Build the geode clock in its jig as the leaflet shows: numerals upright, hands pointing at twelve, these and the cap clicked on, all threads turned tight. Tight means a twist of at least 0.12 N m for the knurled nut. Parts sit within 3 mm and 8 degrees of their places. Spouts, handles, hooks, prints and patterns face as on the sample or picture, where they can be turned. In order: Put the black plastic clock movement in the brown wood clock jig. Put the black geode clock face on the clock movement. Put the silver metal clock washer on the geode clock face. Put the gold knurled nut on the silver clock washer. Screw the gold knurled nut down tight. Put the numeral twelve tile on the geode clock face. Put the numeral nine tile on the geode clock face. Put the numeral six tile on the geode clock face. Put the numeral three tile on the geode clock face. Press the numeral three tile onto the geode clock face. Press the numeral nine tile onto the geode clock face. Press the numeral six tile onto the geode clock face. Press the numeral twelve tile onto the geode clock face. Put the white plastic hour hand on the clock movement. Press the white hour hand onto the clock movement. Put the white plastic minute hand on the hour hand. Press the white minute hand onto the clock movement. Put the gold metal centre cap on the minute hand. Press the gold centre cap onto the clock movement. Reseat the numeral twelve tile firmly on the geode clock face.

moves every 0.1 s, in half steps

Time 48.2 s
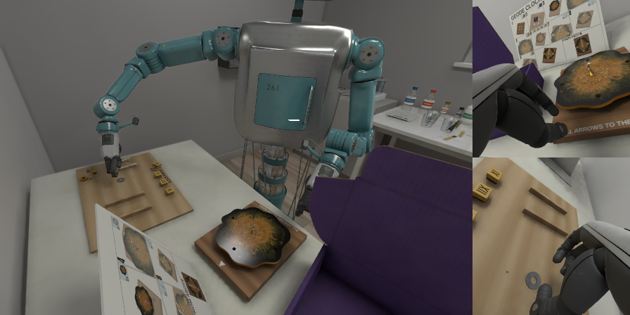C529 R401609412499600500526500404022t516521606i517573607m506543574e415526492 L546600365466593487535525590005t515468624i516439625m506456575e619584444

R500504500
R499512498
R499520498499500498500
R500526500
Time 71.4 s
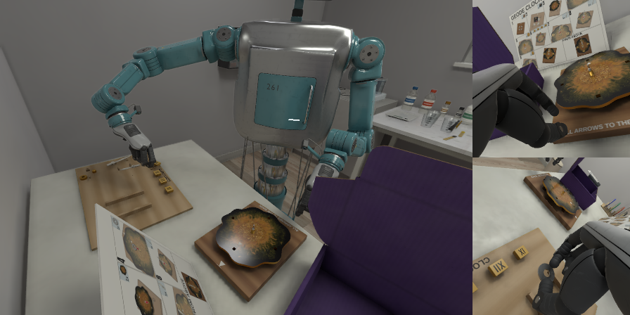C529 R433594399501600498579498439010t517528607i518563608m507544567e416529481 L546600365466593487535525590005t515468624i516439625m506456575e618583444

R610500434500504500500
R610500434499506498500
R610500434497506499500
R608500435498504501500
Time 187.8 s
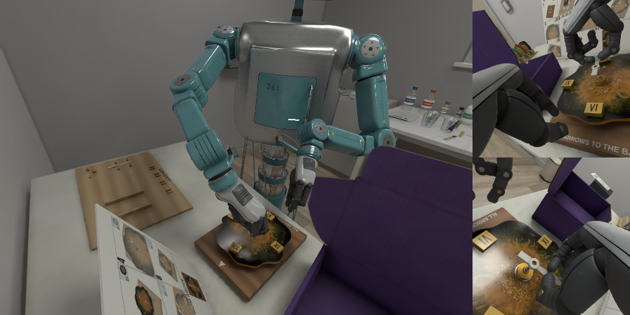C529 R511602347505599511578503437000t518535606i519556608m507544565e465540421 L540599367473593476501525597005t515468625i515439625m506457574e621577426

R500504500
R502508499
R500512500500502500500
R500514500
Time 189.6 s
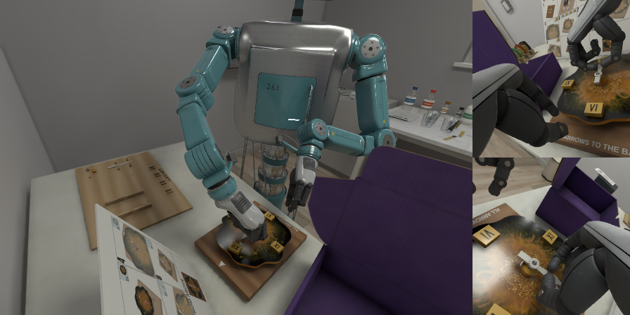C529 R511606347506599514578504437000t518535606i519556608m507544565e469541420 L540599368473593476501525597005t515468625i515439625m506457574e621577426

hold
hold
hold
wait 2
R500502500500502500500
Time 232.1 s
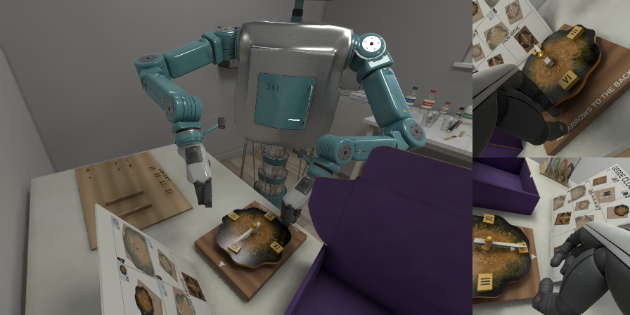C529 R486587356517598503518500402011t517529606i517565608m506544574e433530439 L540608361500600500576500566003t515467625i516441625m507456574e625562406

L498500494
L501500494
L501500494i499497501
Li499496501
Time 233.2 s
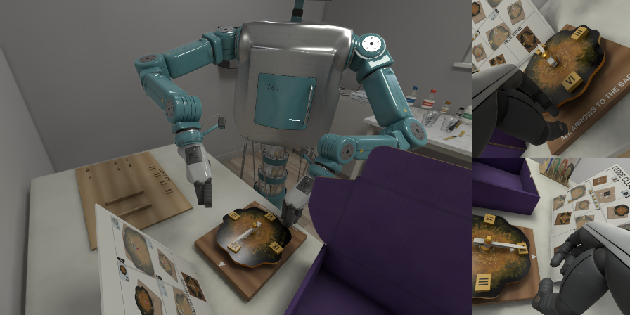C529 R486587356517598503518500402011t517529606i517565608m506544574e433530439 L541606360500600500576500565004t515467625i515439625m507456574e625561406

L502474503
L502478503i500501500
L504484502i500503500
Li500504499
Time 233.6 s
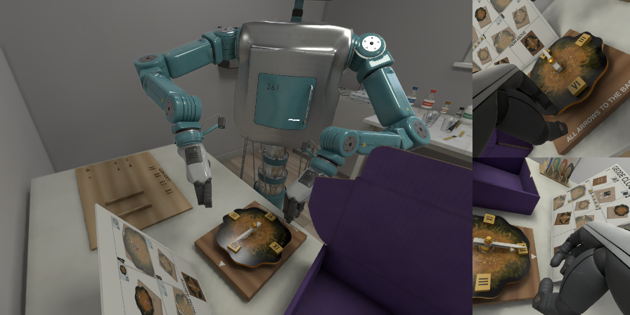C529 R486587356517598503518500402011t517529606i517565608m506544574e433530439 L541602361500600500576500565005t515467625i515438626m507456574e626560405

hold
L500500500
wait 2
Rt500497504i499504506
Rt500487514i497516515
Rt501476518i497531516
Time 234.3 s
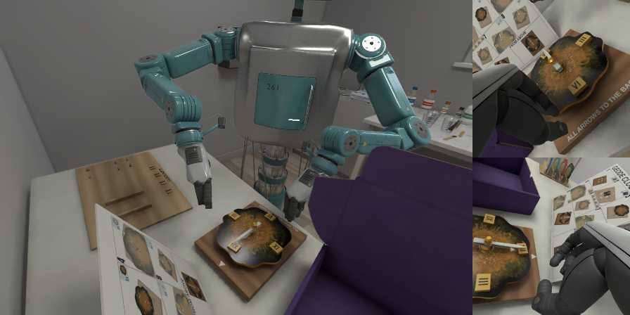C529 R486587356517598503518500402017t518525612i516571616m506544574e433530439 L541602361500600500576500566004t515467625i516440625m507456574e626560405

Rt499466512i499534508
Rt499473504i501523501
Rt497484499
Rt498492498i501503499
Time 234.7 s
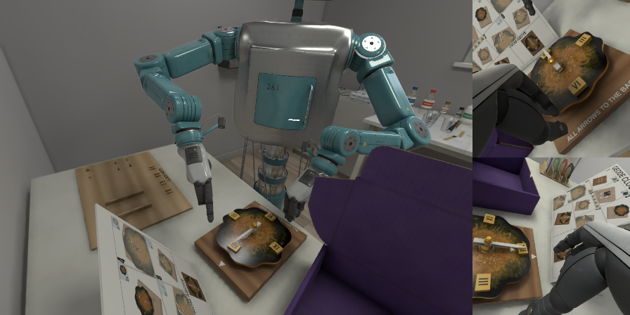C529 R486587356517598503518500402068t516491624i515605624m506544574e433530439 L541602361500600500576500565004t515467625i516440625m507456574e626560405

hold
R502500499t500506501i500498501
R505502497499496503500t500513502i500495501
R509504492500490504500t500517501i500490500
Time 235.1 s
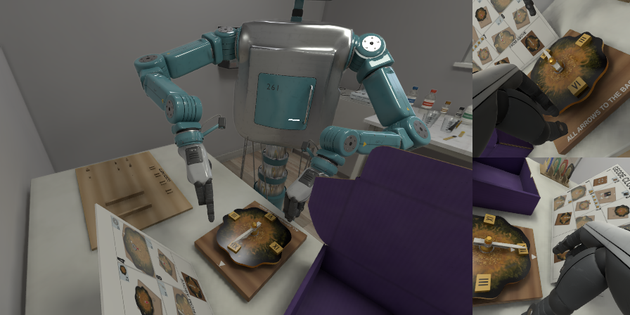C529 R486587355517599503519500402063t515494624i515601625m506544574e434530438 L541602361500600500576500565004t515467625i516440625m507456574e626560405

R516510485499480506500t500513500i500488500
R525516476497470509500t500510500i500489500
R536522467494458513500t500511500i500488500
R543526460492450517500t500514500i500488500
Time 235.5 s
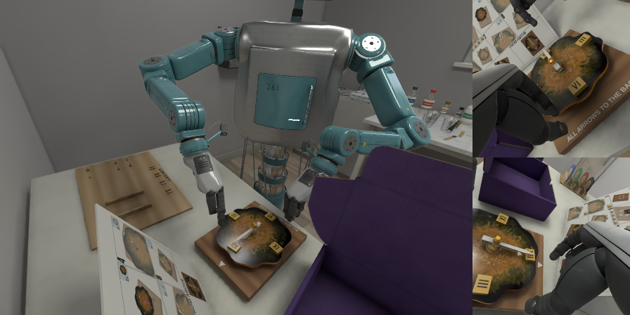C529 R491590351509600504540500408040t515510625i516586626m506544574e440531432 L541602361500600500576500566004t515467625i516440625m507456574e626560405

R547528458490446518500i500489500
R543528460488446518500t500501500i500499500
R538528466487454513500t500504499i500494499m500500498
R529524474489462509500t500501500i500496500m500499500
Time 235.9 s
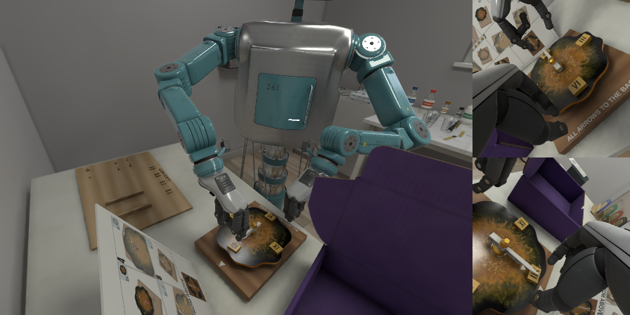C529 R500596342497600497571500429027t515518624i516578625m506544574e455534423 L541602361500600500576500566004t515467625i516440625m507456574e626560405

R520518483493474507500i500496500m500499500
R512512490495484503500t501508499i501491499m500500498
Rt500501500i500499500m500501500
Rt500506499i500494499m500501499
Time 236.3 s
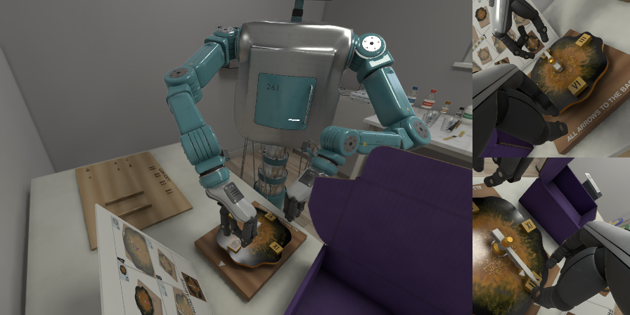C529 R503599339495600493580500439017t516524624i516569625m506543572e461536421 L541602361500600500576500565004t515467625i516440625m507456574e626560405

Rt499497501i499503501m500500502
hold
R500502500
R499506498t500498500
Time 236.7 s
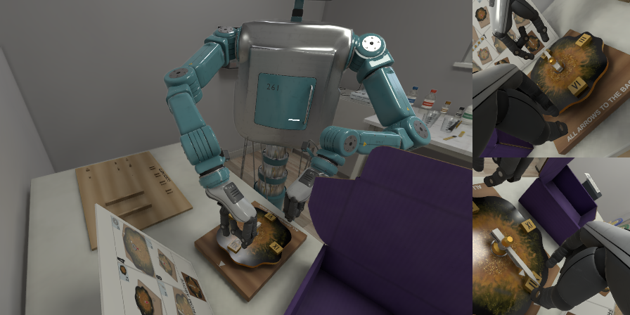C529 R503599339495600493580500439021t515521625i515572626m506543574e461536421 L541602361500600500576500565004t515467625i516440625m507456574e626560405

R499512498
R500520500501500502500
R500524500
R497522499
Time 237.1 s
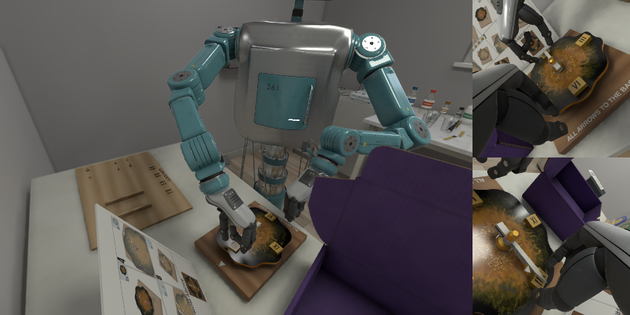C529 R503603339494600494580501439022t515521625i515572626m506543574e463538420 L541602361500600500576500566004t515467625i516440625m507456574e626560405

R500516500
hold
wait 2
Rt500507500i500493500
Rt500512500i500488500
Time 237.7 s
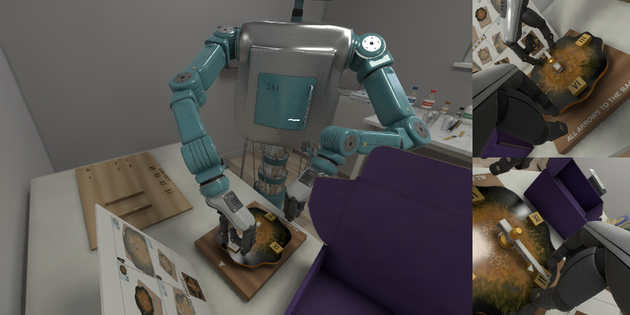C529 R503605339494600494580501439021t515522625i515572626m506543574e464539421 L541602361500600500576500565004t515467625i516440625m507456574e626560405

Rt500513500i500488500
Rt501508498i501491497m500500499
Rt502517494i503483493m500500497
Rt503527489i505473488
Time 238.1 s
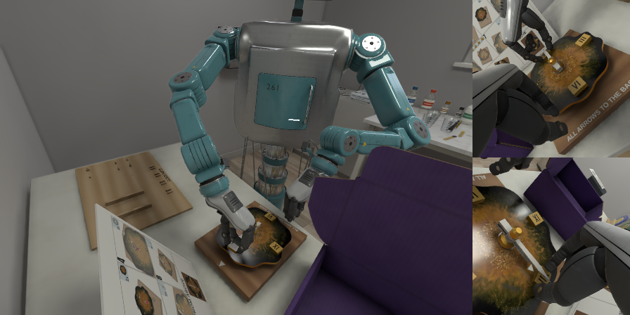C529 R503605339494600494580501439010t515528624i515564625m506543573e464539421 L541602361500600500576500565004t515467625i516440625m507456574e626560405

R500502500t503529489i505472488m500500497
Rt503529488i505471487m500500497
Rm500500497
Rt503527489i505473488m500500497
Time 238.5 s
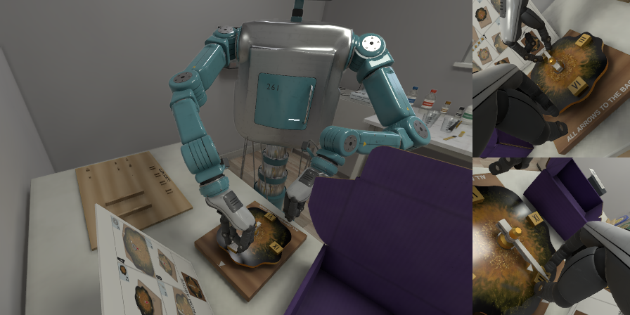C529 R503605339494600493579501439008t515530624i516563625m506544569e464539420 L541602361500600500576500565004t515467625i516440625m507456574e626560405

Rt502522492i503477491m500500497
R500504500500506500500t502517495i503482494m500500497
R500504500500518500500t501512497i502488497m500501498e483492504
R500504500500526500500t501507498i501493498
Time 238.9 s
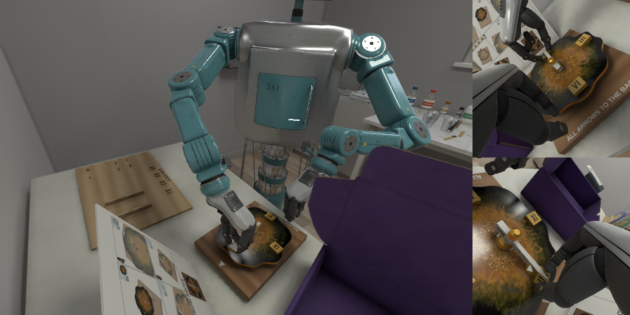C529 R503604339494600494576501435009t514530624i516563625m506544566e463538421 L541602361500600500576500565004t515467625i516440625m507456574e626560405

R500504500499530498500t502505499i501495499m500500502
R499504498499524498500m500499503
R499504498500512500500t504505499m500499503
Rm500500502
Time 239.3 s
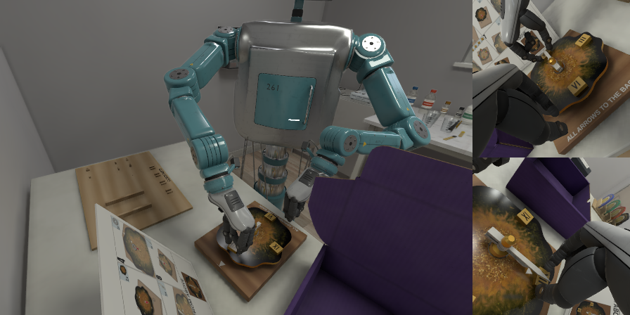C529 R503605339493600495565500424010t512529624i516564625m506543568e460537421 L541602361500600500576500565004t515467625i516440625m507456574e626560405

R500504500500502500500t505506499i500494498m500500502
hold
hold
hold
Rt506507499i500495499
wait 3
Rt506506499
hold
hold
R498504501500502500500
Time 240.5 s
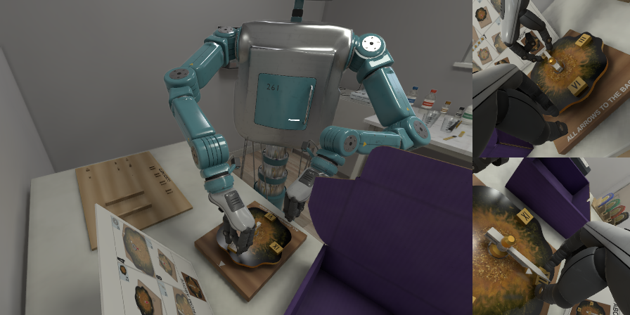C529 R503605339493600495565500424010t513529624i516564625m506543570e460537421 L541602361500600500576500565004t515467625i516440625m507456574e626560405

R498504501500504500500
hold
R499504498500504500500
hold
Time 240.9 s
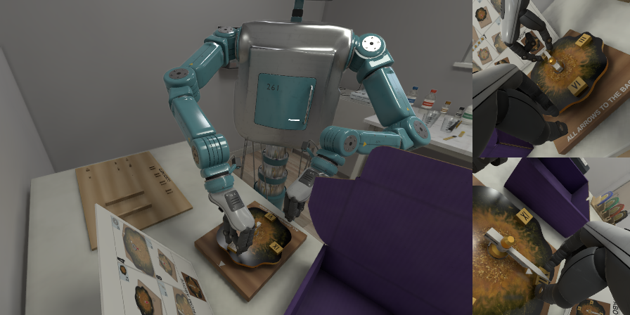C529 R503605339493600495563500422010t513529624i516564625m506543570e460537421 L541602361500600500576500565004t515467625i516440625m507456574e626560405

R499504498500504500500
R498504501500504500500
R498504501500504500500
R499504498500504500500
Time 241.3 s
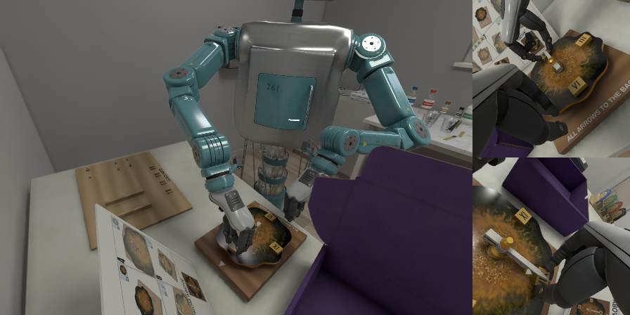C529 R503605339493600495561500421010t513529624i516564625m506543570e460537421 L541602361500600500576500565004t515467625i516440625m507456574e626560405

hold
hold
R500500500500500500500
hold
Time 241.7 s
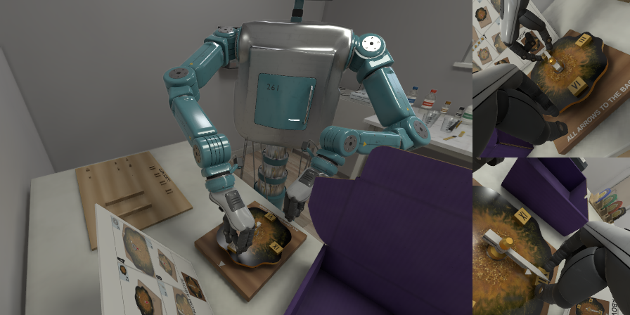C529 R503604339492600495561501421010t513529624i516564625m506543570e460536421 L541602361500600500576500565004t515467625i516440625m507456574e626560405

hold
hold
R500500500500500500500
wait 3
Ri500495499 L499500498t500498499i500499500
R500504500500502500500t502503500i500498500 L492498495499498503500t500494499i500504500
R500504500500504500500t499500500i500501500 L485496491496494505500t500494500
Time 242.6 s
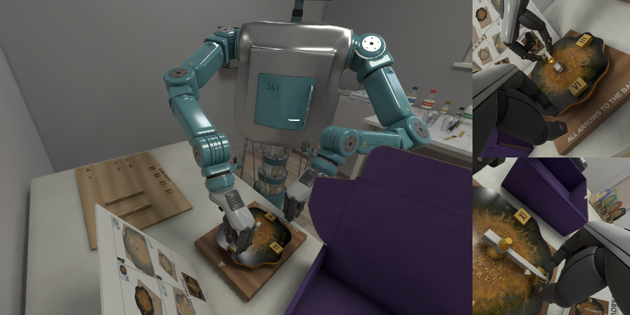C529 R503604339492600495561501421010t514529624i516564625m506543570e460536421 L541601361500600499575501566002t515465624i516440625m507456574e626560405

Rt500499500i500501500 L471496481492484510500t500496500
Rt501498500i500502500 L456494469487476513500t500496500i501504500
R497502499499498498500t501497500i500502500 L444494462484472515500t500495500i501504500
R497502499499492498500t501496500i500504500 L438496459481470515500t500496500i501504500
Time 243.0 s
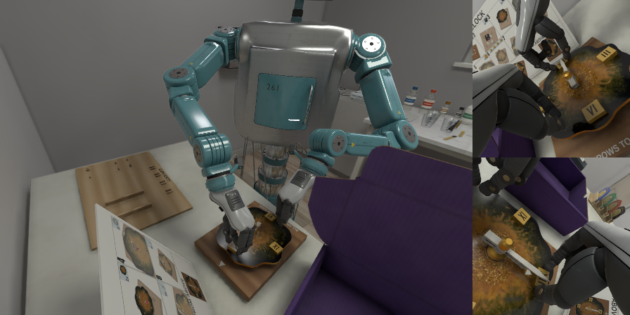C529 R503604339493600495561500421013t513527624i516566626m506543570e460536421 L532600354492599491564513576000t515459624i516445625m507456574e618564406

R498502501500484496500t501495500i500504500 L444500465483472514500t500499500i500504500
R500502500500476496500t500498500 L457504473485478510500t500495498i500505498
R497500499500470496500t501499500m500500502 L475512483490486507500t501490496i501510496m500500497
R498500501500470496500i499501500m500500503 L487518492t501490497
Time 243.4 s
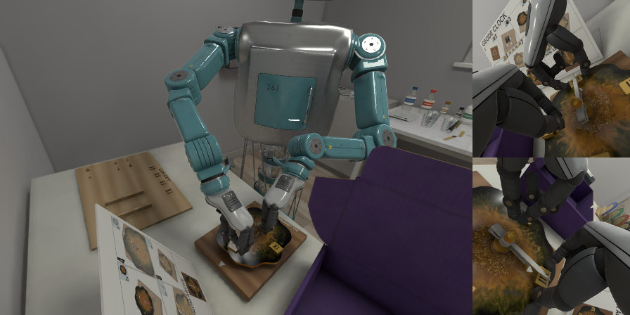C529 R502605339497600494573498431018t514523624i516570626m506543571e461538422 L522601348487597479549525583000t515458624i516447625m507456573e607568409

R500500500500478496500 L496520498498498501500t501495499i501504499m500500497
R500502500500486496500m500500502 L500518500m500500497
R500502500 L500514500i501504499m500500497
R500502500500498500500 L500514500t500496499
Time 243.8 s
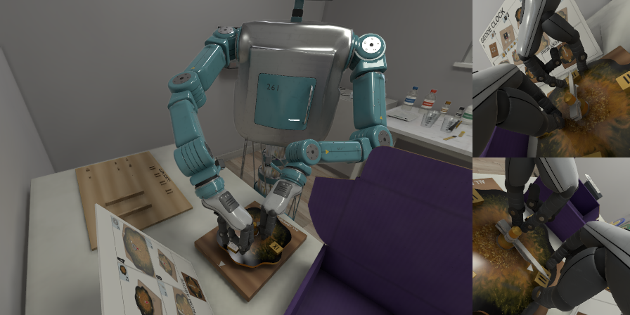C529 R502605339500600493580496440018t514523624i515571626m506543573e464540421 L522605347487597478548526584000t515457625i517446626m507456569e606569410

Rt501499501 L501516502t500496498
R499504498 L503520501t501493497i501508497
R499506498 L503524501t502489495i502513495m500500498
R499508498 L503526501m500500497
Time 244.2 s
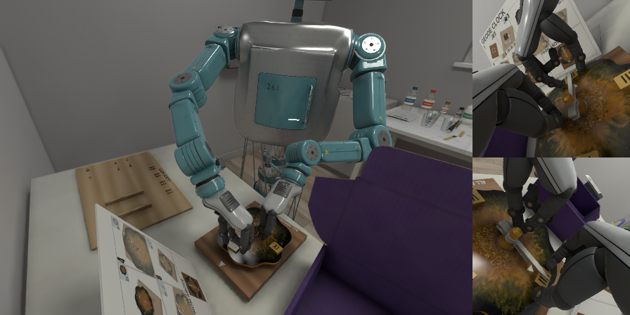C529 R503605339500600493580496441019t514523625i515571626m506543574e464540421 L522605348486596477548527583000t514455623i517446626m507456568e606569411

Rt502499500 Lm500500497
R499510498 L503526498t502491496i502512495m500500497
Lt502492496m500499498
Li502511495m500499498
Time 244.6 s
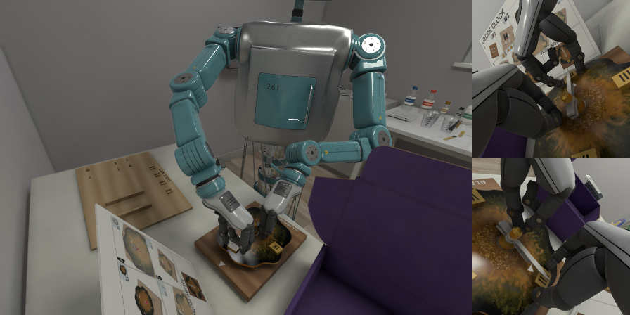C529 R503605339500600493580496441019t514523624i515571626m506543574e465540421 L522605348486596477548527583000t514454622i517446626m507456564e606569411

Lt502493496
Lt502494497i502511496
Rt502499500
R499510498501500502500 L502524499i501512496
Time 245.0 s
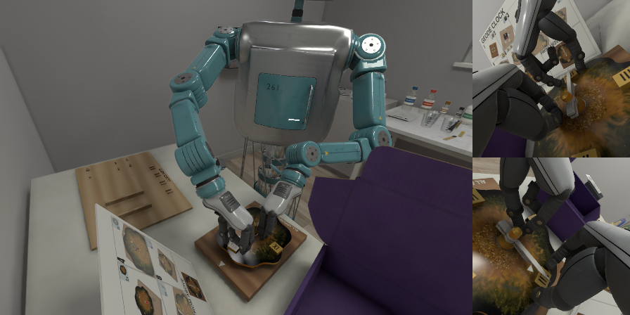C529 R503605339500600493580496441019t515523624i515571626m506543574e464540421 L522606348486596477548527583000t515453621i519445626m507455563e606569411

R499510498502500503500 L503528501t501493498
R499510498505500504500t502500500 L503530501i500513495
R501510497506500506500 L503532501
R501510497506500506500 Lt502492498i500514495
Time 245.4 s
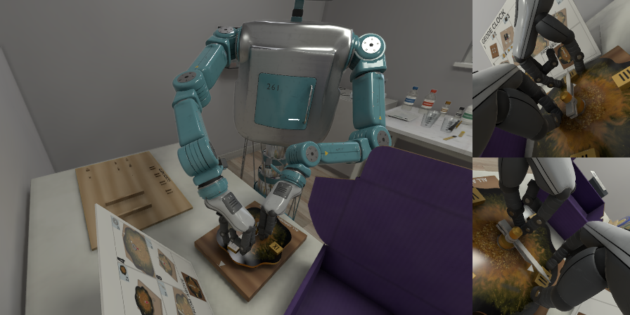C529 R503605339496600496581501441019t516523624i515570625m507543574e467539419 L522606348485596476548528583000t514453621i519445626m507455563e606570411

hold
R499512498502500503500t499500500i500501500 L503534498
hold
hold
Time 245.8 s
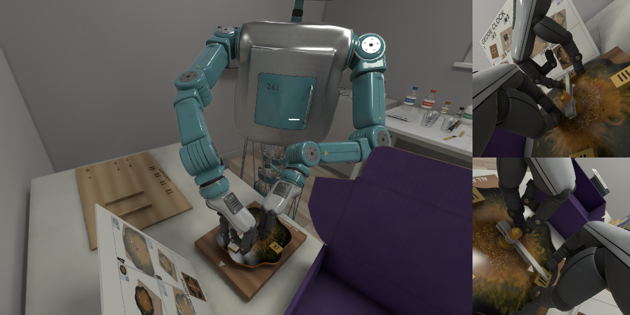C529 R503605339495600496580502440019t516523624i515570625m507543574e468538419 L521606348485596477548528583000t513452621i517445626m507455563e606570411

R497512499502500499500t499502500i500499500 Lt504492498i502516494
R496512500t499508500i500493500
R496510500501500497500t500503500i501497500
R494510502499500498500t501509498i502491498m500500499 Lt503493498
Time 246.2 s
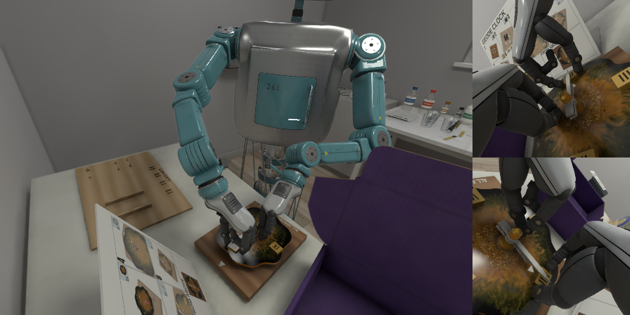C529 R503605339497600495580500441014t515526624i515567625m507543574e467539419 L521606348485596476548528583000t513451621i519445626m507455563e606570411

Rt502521493i504479493m500500497
Rt504532487i505469487
Rt504532486i505468485m500500497
Rt504533486i505467485m500500497
Rm500500497
